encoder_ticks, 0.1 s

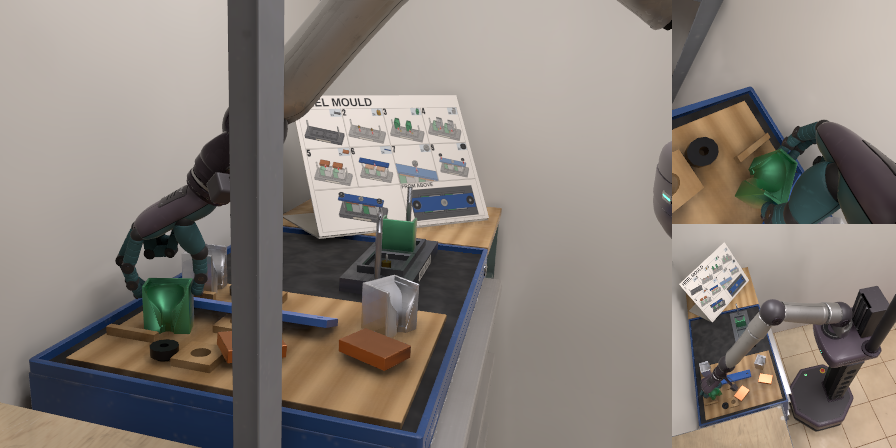R joints -7 63 1 76 21 3 -39, 714 89 68, 7 -16 -98, 93 38 0, 56, tips 15 10 124, 24 81 125, 6 82 125, -10 41 66, -21 39 59. Torso joints 928. Base. Camera 253 762 357, 32 -91 -25, -94 -34 3
1974,2768,2054,2912,2286,2078,1600,56,15,10,124,24,81,125,6,82,125,-10,41,66,-21,39,59,928,0,0,2048

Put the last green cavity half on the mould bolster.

1975,2767,2056,2913,2286,2078,1599,39,16,28,123,23,73,125,6,73,124,-10,41,64,-21,39,57,928,0,0,2048
